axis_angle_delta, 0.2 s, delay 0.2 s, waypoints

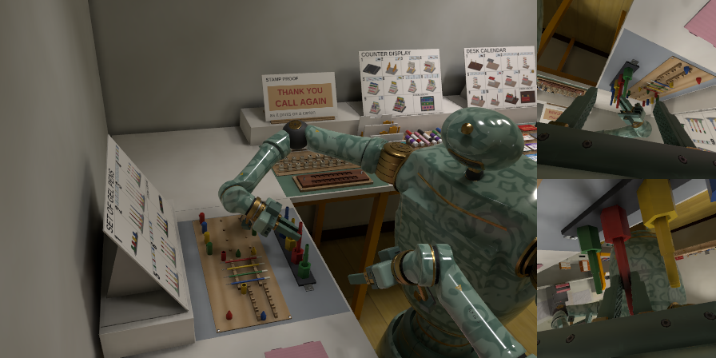R 386 -293 103, -65 62 -43, -69 -72 0, 14. L 385 -7 197, -2 -71 -71, 100 -2 0, 80. Base. Camera 990 510 901, -45 -72 -53, -87 50 5

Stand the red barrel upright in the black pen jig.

right position: -0.1 0.0 -3.2; rotation: -0.17 -0.06 -0.98 0.9; gripper: 1.0
left position: 0.0 0.0 0.0; rotation: 1.00 -0.09 0.03 0.5
base: 0.0 0.0 0.0
